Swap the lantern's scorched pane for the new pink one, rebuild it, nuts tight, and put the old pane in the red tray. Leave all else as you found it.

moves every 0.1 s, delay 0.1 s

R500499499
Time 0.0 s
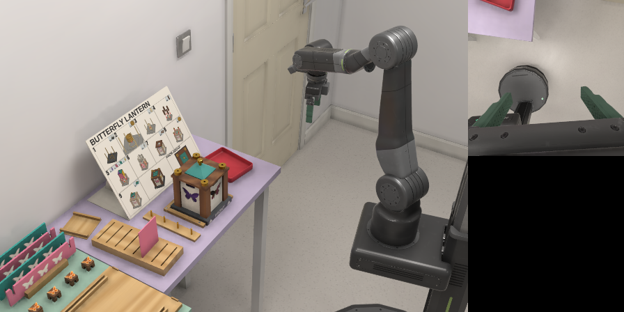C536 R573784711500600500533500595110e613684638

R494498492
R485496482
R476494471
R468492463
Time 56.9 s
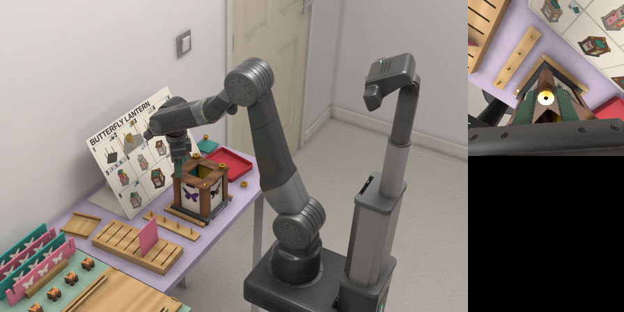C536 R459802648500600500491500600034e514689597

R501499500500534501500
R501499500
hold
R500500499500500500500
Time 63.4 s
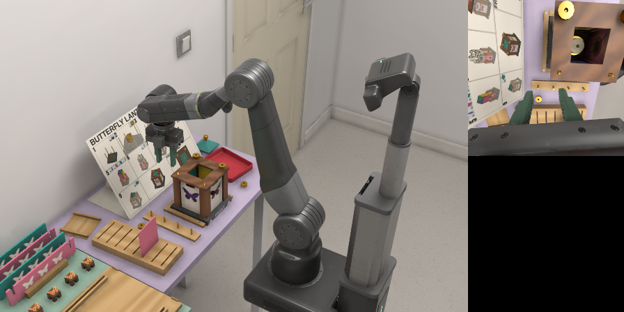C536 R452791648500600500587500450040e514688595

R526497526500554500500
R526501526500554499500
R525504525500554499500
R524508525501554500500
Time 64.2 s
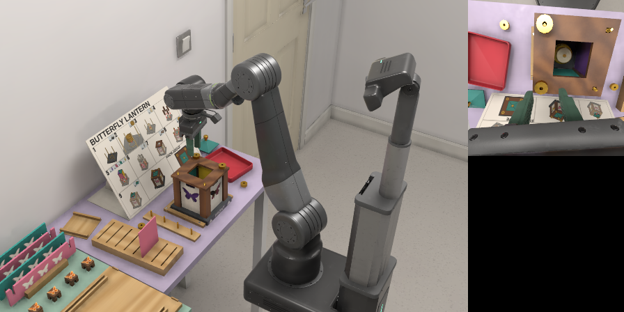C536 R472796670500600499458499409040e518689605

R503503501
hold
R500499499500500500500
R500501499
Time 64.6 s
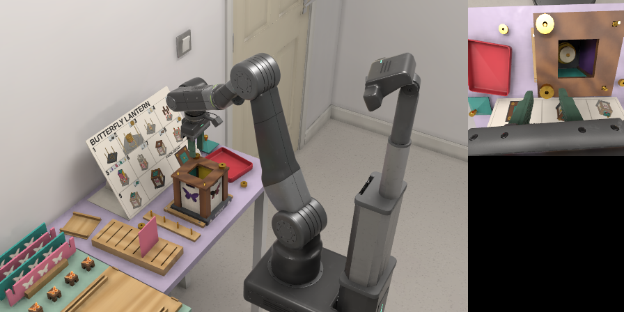C536 R473798671500600500453500412040e518690606

R500509498
R500516498
R500512499
hold
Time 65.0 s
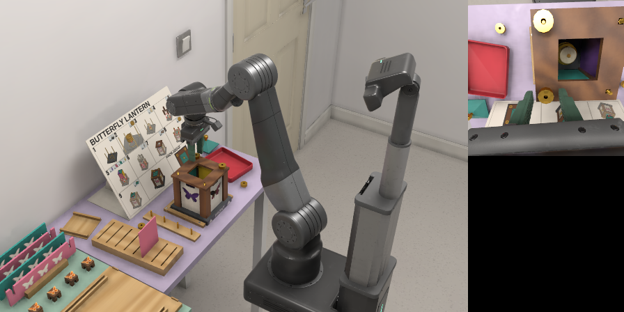C536 R473803671500600500453500412040e516691608

hold
R501499499500500500460
hold
hold
hold
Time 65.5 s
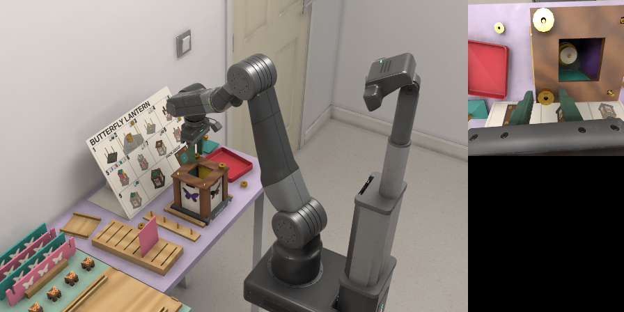C536 R473803671500600500453500412039e516691608

hold
hold
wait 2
R501499499500476500500
R501499499500451500500
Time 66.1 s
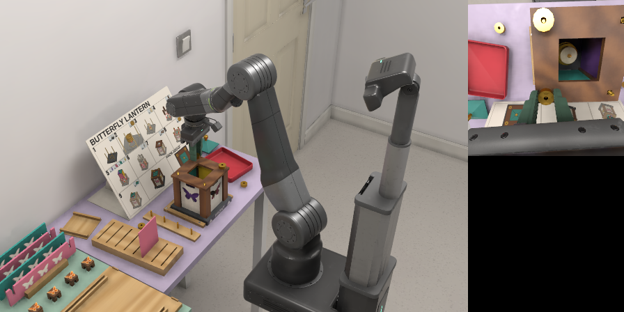C536 R473803671500600500457500410024e516691608

R501499499500443500500
R501499499500442500500
R501499499501442500500
R501499499501442500500
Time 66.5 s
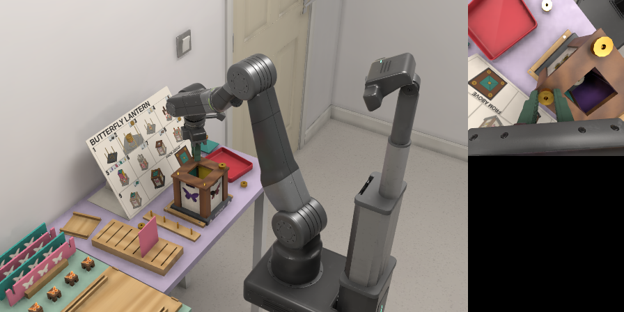C536 R473803670500600500542500409024e516691608

R501499499500442500500
R501499499500442500500
R501499499500442500500
R500499500500442500500
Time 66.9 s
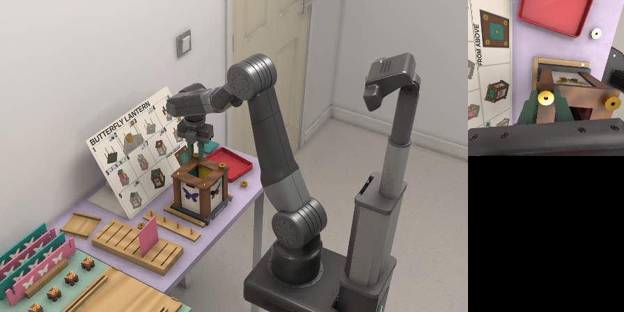C536 R473803670500600500597500475024e516691608

R500499500500442500500
R500499500501442500500
R500499500501442500500
R500499500500442500500
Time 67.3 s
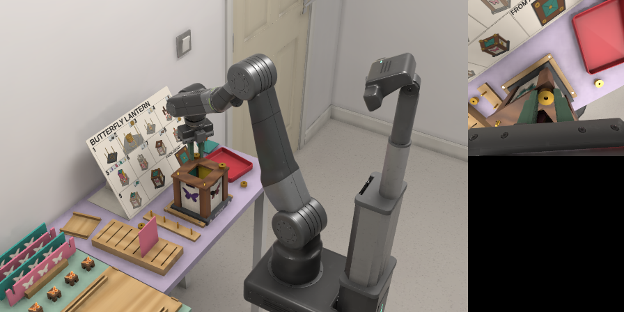C536 R473803670500600500581500559024e516691608

R500499499500443500500
R500499499500443500500
R500499499500442500500
R500499499500442500500
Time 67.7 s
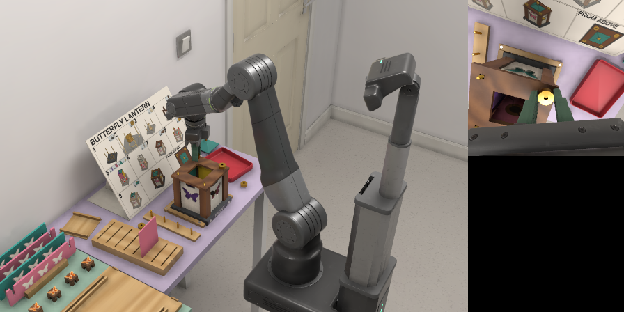C536 R473803670500600500506500600024e516691608

R500499499500442500500
R500499499500442500500
R500499499500442500500
R500499499500442500500
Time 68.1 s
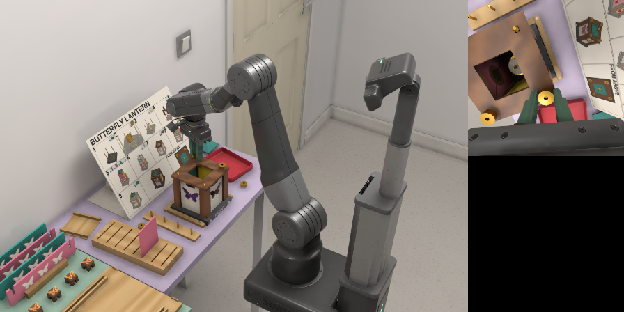C536 R473803671500600500426500568024e516691608

R500499499500442500500
R500499499500442500500
R500499499500442500500
R500499499500446500510
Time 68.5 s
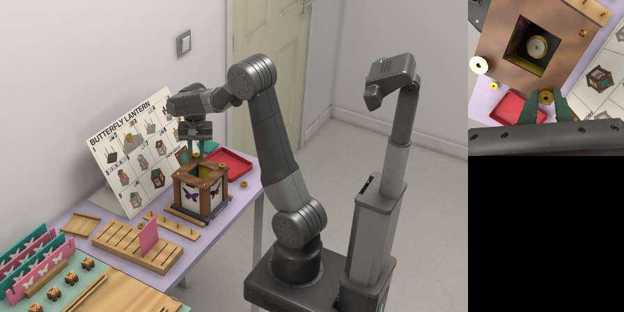C536 R473803671500600500401500485024e516691608

R500499499500467500500
R500499499500489500500
hold
R501499498500504500500
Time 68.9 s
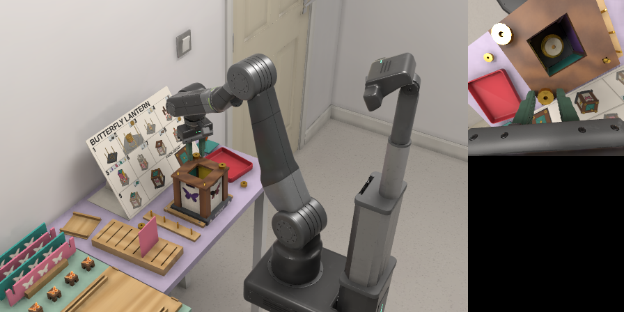C536 R472803671500600500415500447034e516691608

R501499499500525500500
R501499499500547500500
R501499499500556500500
R501499499500557500500
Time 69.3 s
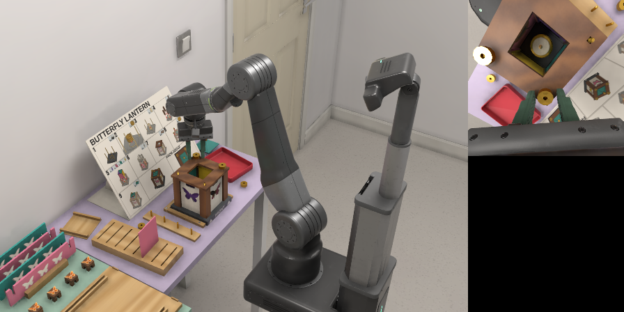C536 R473803670500600500400500493034e516691608

R501499499500558500500
R501500499500558500500
R501500499500558500500
R501499499500558500500
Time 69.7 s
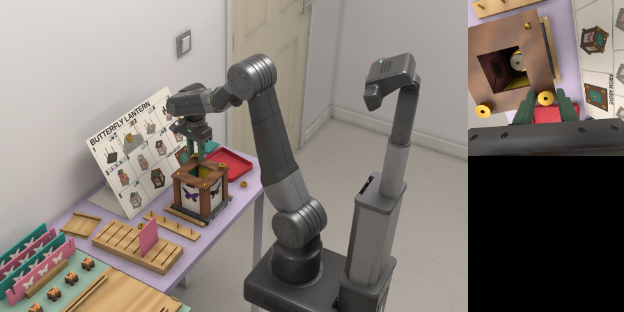C536 R473803670500600500431500572034e516691608

R501499499500558500500
R501499499500558500500
R500499499500558500500
R500499499500557500500
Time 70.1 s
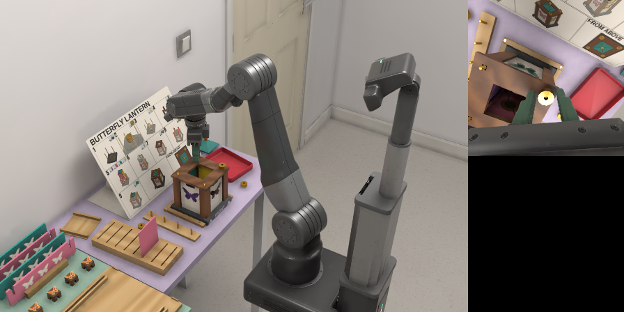C536 R473803670500600500513500599034e516691608

R501500499500557500500
R501500499500558500500
R501499499500558500500
R501499499500558500500
